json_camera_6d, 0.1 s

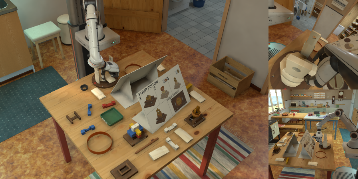R -187 -97 2172, -8 65 76, 81 -40 43, 48, tips 21 19 177, 22 114 178, 9 62 106, -14 57 94, -31 56 84. Base. Camera 1464, 0 -74 -68
{"arm": {"position": [-0.187, -0.097, 2.172], "rotation": [-0.582, -0.646, 0.495, 0.810, -0.401, 0.428], "gripper": 0.048, "thumb": [0.021, 0.019, 0.177], "index": [0.022, 0.114, 0.178], "middle": [0.009, 0.062, 0.106], "ring": [-0.014, 0.057, 0.094], "little": [-0.031, 0.056, 0.084]}, "base": [0.000, 0.000, 0.000]}

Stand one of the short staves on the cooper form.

{"arm": {"position": [-0.187, -0.093, 2.175], "rotation": [-0.582, -0.646, 0.494, 0.809, -0.402, 0.428], "gripper": 0.047, "thumb": [0.021, 0.020, 0.177], "index": [0.022, 0.114, 0.178], "middle": [0.009, 0.062, 0.105], "ring": [-0.014, 0.057, 0.094], "little": [-0.030, 0.056, 0.084]}, "base": [0.000, 0.000, 0.000]}
